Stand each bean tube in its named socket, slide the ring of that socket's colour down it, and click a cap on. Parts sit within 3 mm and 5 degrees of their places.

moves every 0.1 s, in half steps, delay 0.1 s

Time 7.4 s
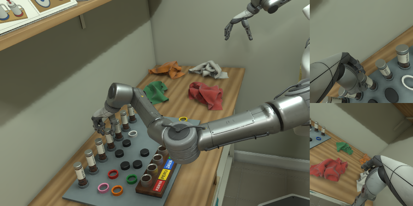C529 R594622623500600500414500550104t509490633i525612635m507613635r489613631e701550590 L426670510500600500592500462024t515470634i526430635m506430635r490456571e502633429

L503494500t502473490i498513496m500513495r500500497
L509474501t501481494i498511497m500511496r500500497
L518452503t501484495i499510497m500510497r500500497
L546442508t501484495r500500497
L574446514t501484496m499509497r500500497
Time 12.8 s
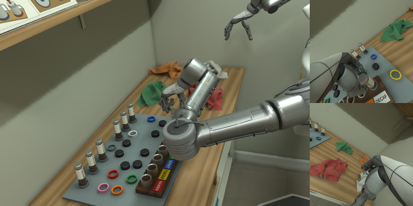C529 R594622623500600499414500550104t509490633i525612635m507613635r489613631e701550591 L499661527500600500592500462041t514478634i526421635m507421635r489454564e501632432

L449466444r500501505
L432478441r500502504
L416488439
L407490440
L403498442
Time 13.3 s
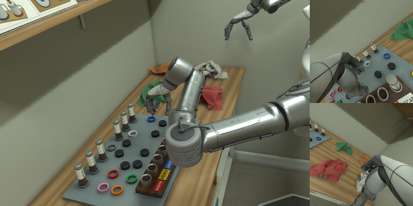C529 R594622623500600499414500550104t509490633i525612635m507613635r489613631e701551590 L482654512500600500592500462044t514480634i526420635m507419635r489457571e503625417

L402500444
L401504446e511490464
L401504446
L400506447
L400508447
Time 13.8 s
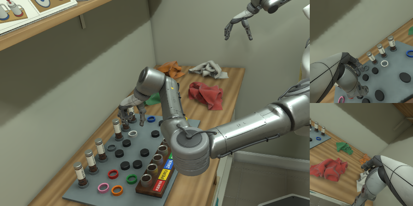C529 R594622623500600500414500550104t509490633i525612635m507613635r489613631e701550591 L455655498501600500592499462044t514480634i526420635m507419635r489457571e506622405

L402510448
L402512448
L403514450
L406514452
L414514455
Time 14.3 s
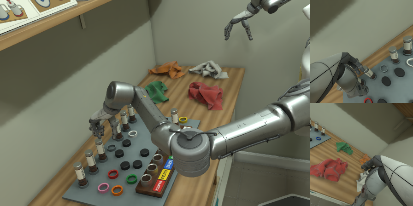C529 R594622623500600500414500550104t509490633i525612635m507613635r489613631e701550590 L428658484501600500592499462044t514480634i526420635m507419635r489457571e506623405

L425516458
L443518466e494502523
L460516476
L481508489
L495502496
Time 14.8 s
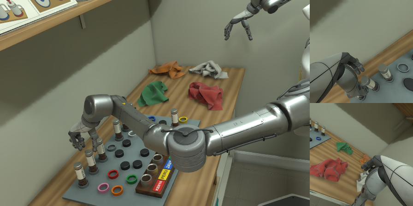C529 R594622623500600500414500550104t509490633i525612635m507613635r489613631e701550590 L412663475501600500592499462044t514480634i526420635m507419635r489457571e504623410

L503498500
hold
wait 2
L503498502
hold
hold
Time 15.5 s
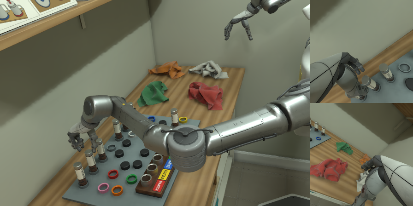C529 R594622623500600500414500550104t509490633i525612635m507613635r489613631e701550590 L412663476500600500593500462044t514480634i526420635m507419635r489457571e504624411

hold
L502518501t501496500i500503500m500504500
L502538501t501493500i500506500m500507500
L503540500t502490500i500509500m500510500
L503524500t501493500m500504500
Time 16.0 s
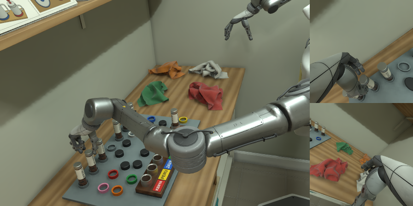C529 R594622623500600500414500550104t509490633i525612635m507613635r489613631e701550590 L412667476500600500592500462038t514476634i526423635m507422635r489457571e504626411

L503510500t501492498i499504499m500504498r500500499
Lt502480494i498509498m500510496r500500497
Lt503469488i498515495m500516494
Lt503468487i498517494m499517493r500500497
Lt503468487i498517494r500500497
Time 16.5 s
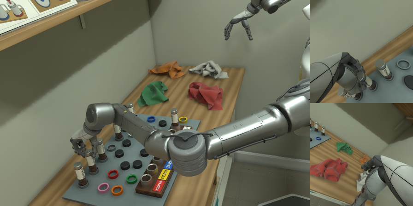C529 R594622623500600500414500550104t509490633i525612635m507613635r489613631e701550590 L412671476500600500593500462022t516467633i526429635m507429634r489457568e504628411

L503494500t503469487m499517493r500500497
L506480499t503469488i497516495m500516494r500500497
L509464501t502471488i497515495m500515494r500499497
L529458511t502472489r500499497
L552462523t502474490i498514496m500513495
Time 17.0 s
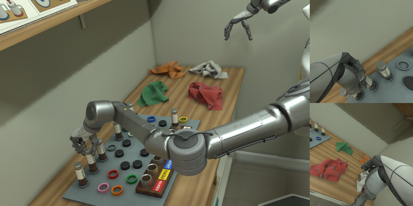C529 R594622623500600500414500550104t509490633i525612635m507613635r489613631e701550590 L412667476500600500593500462021t516467633i526430635m506429635r489456564e504626410

L574466534t501476491i498513496r500499498
L588468539t501477492m500512496e509488474
L597470543t501477492i498512496r499499499e507488480
L602472547t501478493r499498499e504490488
L604476548t501479493i499511497m500511496e501490496
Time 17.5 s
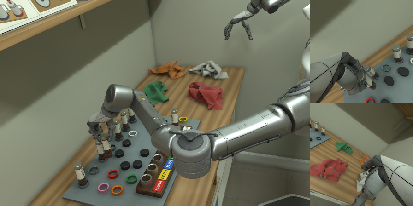C529 R594621623500600500414500550104t509490633i525612635m507613635r489613631e701550590 L434658486499600500593501462022t516467633i525430635m506429635r489454561e507622402

L604480548t500479493
L604480548t500479493
L605484549t500479493
L605486549t500479493
L605488549t500479493
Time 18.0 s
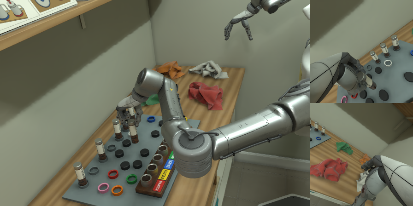C529 R594622623500600500414500550104t509490633i525612635m507613635r489613631e701550591 L458653497499600500593501462022t516468633i526430635m507429635r488453560e507622403

L604494548t500479493
L601498548t500479493
L592504544t500479493e486506547
L582512537t500479493
L563520529t500479493
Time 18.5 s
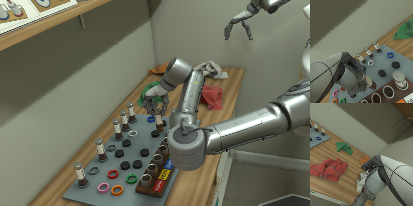C529 R594622623500600500414500550104t509490633i525612635m507613635r489613631e701550591 L484652510499600501593501462022t516468633i526430635m507429635r488453560e504624413

L543522519t500479493
L521516508t500479493
Lt500479493
Lt500479493
Lt500479493
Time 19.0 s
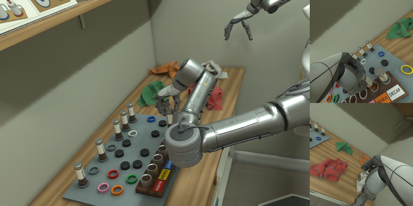C529 R594622623500600500414500550104t509490633i525612635m507613635r489613631e701550590 L494657514500600500593500462022t516468633i526430635m507429635r488453560e502627418

Lt500479493
Lt500479493
Lt500479493
L501498496t500479493
Lt500479493
Lt500479493
Lt500479493
Lt500479493
L500502500t500479493
L499510502t500479493
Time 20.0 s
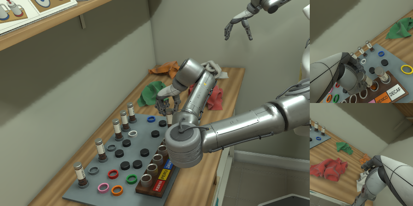C529 R594622623500600499414500550104t509490633i525612635m507613635r489613631e701550591 L494657514500600500593500462022t516468633i526430635m507429635r488453560e503627418

L500518500t500479493
L501524498t500479493
L502528497t500479493
L502530497t500479493
L502522497t500479493
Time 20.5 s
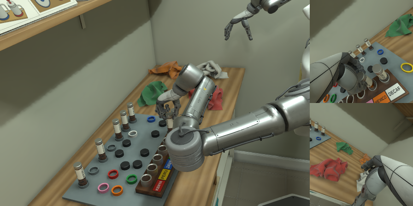C529 R594622623500600499414500550104t509490633i525612635m507613635r489613631e701550591 L494664514500600500593500462022t516468633i526430635m507429635r488453560e503631417

L502510497t500479493
Lt500479493
Lt500479493
Lt500479493m499511495
L501500498t500489497i499505499m500506498
L501504498t500500501i500501500m501500500
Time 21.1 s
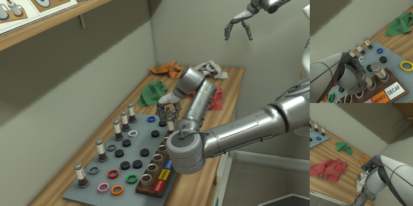C529 R594622623500600499414500550104t509490633i525612635m507613635r489613631e701550591 L494665514500600500593500462022t516468633i526430635m507429635r488453560e503632417

Lt500501500i500499500m500499500
Lm500499500
Lt500499499i500498500m500499500
Lt500500499m500499500
L502486497t499504500i500495500m500495500
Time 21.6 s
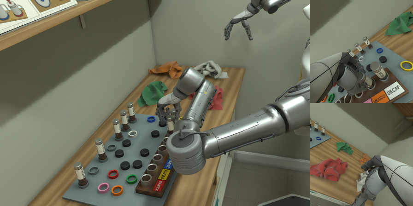C529 R594622623500600499414500550104t509490633i525612635m507613635r489613631e701550591 L494666514500600500593500462026t515470634i527428635m507427635r488453560e503632417

L507462497t498510500i500492500m500490500r500502505
L504438505i499493500m500493500r501503507
L494424518t499505500r501503507
L474426533i499498500r500501506e488454541
L451440544e489460549
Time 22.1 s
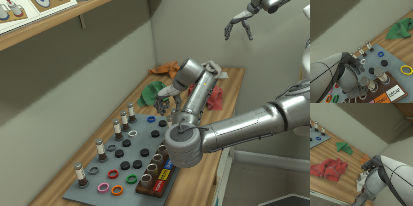C529 R594622623500600500414500550104t509490633i525612635m507613635r489613631e701550590 L493653517500600500593500462044t514479634i526420635m507419635r489456567e501624422

L429466550r500500503e492480549
L414492554e494494550
L404510551
L402522547
L403532546
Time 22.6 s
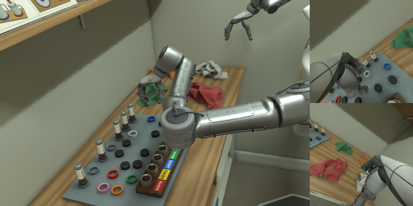C529 R594622623500600499414500550104t509490633i525612635m507613635r489613631e701551590 L472648531501600499592499462044t514479634i525419635m507419635r489456571e500622436

L404538544
L403542541
L405546540e506512564
L417542533
L439532523
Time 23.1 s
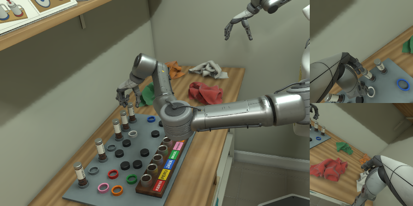C529 R594622623500600500414500550104t509490633i525612635m507613635r489613631e701550590 L447659543502600499592498462044t514479634i525419635m507419635r489456571e501624452

L465520511
L486508502
hold
hold
hold
